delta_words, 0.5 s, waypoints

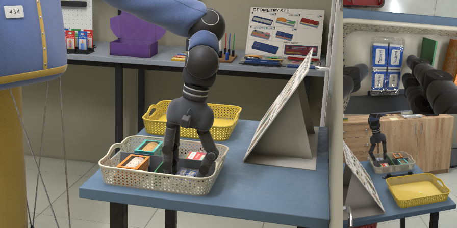R 29 484 1292, -17 98 6, -95 -18 25, 50, tips 0 -56 178, 15 19 190, -15 14 190. Base. Camera 532, 1 26 96, 100 -2 0

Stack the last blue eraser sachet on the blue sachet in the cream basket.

R left 1 up 16 open 3t500499500i500500500m500504501 B500500500
